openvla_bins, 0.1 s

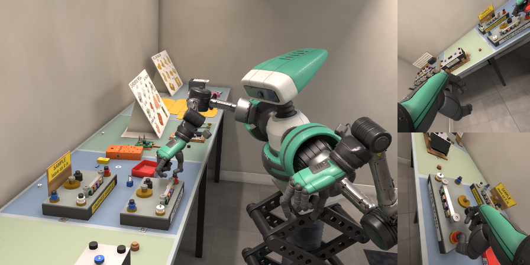R -100 154 1365, -4 95 32, -81 16 -57, 14, tips 16 27 104, 17 68 107, 7 43 74, -10 40 66, -21 39 60. L 229 178 859, -6 94 33, 100 5 3, 32, tips 15 -23 124, 24 -70 126, 6 -70 125, -10 -41 66, -21 -39 60. Base. Camera 663, 5 -94 -33

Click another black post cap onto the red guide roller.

128 126 128 128 128 128 48 128 128 128 128 128 128 128 128 128 128 128 128 128 128 128 128 128 128 128 128 128 85 128 128 128 128 128 128 128 128 128 128 128 128 128 128 128 128 128 128
